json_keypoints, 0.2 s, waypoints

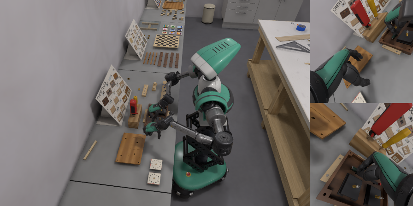R 408 65 907, 0 0 -100, 100 -5 0, 0, tips 14 40 124, 23 48 125, 6 49 124, -10 41 61, -22 40 55. L 391 296 993, 0 0 -100, -91 42 0, 75, tips 15 -1 124, 24 -92 126, 6 -92 125, -10 -41 66, -21 -39 60. Base. Camera 305 1241 2155, 6 -73 -68, -100 -8 1
{"right": {"points": [407.3, 65.3, 1027.0, 397.5, 66.0, 907.0, 417.5, 65.0, 907.0], "thumb": [14.4, 40.4, 124.4], "index": [22.9, 48.1, 124.9], "middle": [5.9, 49.4, 124.5], "ring": [-9.8, 40.9, 61.0], "little": [-21.7, 40.3, 55.3]}, "left": {"points": [390.8, 296.1, 1113.0, 347.8, 316.4, 992.9, 434.3, 276.3, 993.1], "thumb": [15.2, -1.3, 124.4], "index": [23.6, -91.8, 125.7], "middle": [6.0, -91.7, 125.5], "ring": [-9.6, -40.7, 66.1], "little": [-21.3, -39.0, 59.6]}, "base": [0.0, 0.0, 0.000]}

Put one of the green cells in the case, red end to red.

{"right": {"points": [407.0, 66.7, 1038.7, 396.7, 66.5, 918.7, 416.7, 65.4, 918.7], "thumb": [15.0, 45.2, 122.9], "index": [23.0, 48.6, 124.5], "middle": [5.8, 48.5, 123.6], "ring": [-9.8, 41.0, 60.8], "little": [-21.4, 40.3, 55.2]}, "left": {"points": [390.9, 296.2, 1112.9, 348.1, 316.5, 992.8, 434.4, 276.5, 992.9], "thumb": [15.3, -1.4, 124.4], "index": [23.6, -92.0, 125.5], "middle": [6.0, -92.1, 125.5], "ring": [-9.6, -40.7, 66.3], "little": [-21.2, -39.1, 59.8]}, "base": [-0.1, 0.0, 0.000]}
